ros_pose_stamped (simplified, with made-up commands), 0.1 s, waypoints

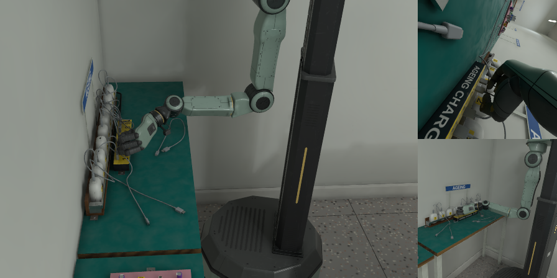R 567 311 69, 91 26 -31, -27 96 1, 5, tips 22 39 129, 24 74 130, 8 52 89, -13 48 80. Base. Camera 44 1732 1114, 11 -82 -56, -99 -15 4
pose: {position: {x: 0.5673, y: 0.3110, z: 0.0688}, orientation: {x: -0.107, y: 0.802, z: 0.083, w: 0.581}}
gripper: {position: 0.0048}
thumb: {thumb_x: 0.0223, thumb_y: 0.0392, thumb_z: 0.1285}
index: {index_x: 0.0240, index_y: 0.0740, index_z: 0.1302}
middle: {middle_x: 0.0083, middle_y: 0.0522, middle_z: 0.0892}
ring: {ring_x: -0.0133, ring_y: 0.0483, ring_z: 0.0797}
base: {forward: 0.0000, left: 0.0000, turn_left: 0.000}

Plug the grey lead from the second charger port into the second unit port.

pose: {position: {x: 0.5517, y: 0.3136, z: 0.0738}, orientation: {x: -0.107, y: 0.802, z: 0.083, w: 0.581}}
gripper: {position: 0.0044}
thumb: {thumb_x: 0.0224, thumb_y: 0.0395, thumb_z: 0.1285}
index: {index_x: 0.0240, index_y: 0.0737, index_z: 0.1302}
middle: {middle_x: 0.0083, middle_y: 0.0523, middle_z: 0.0894}
ring: {ring_x: -0.0133, ring_y: 0.0483, ring_z: 0.0799}
base: {forward: -0.0003, left: 0.0000, turn_left: 0.001}
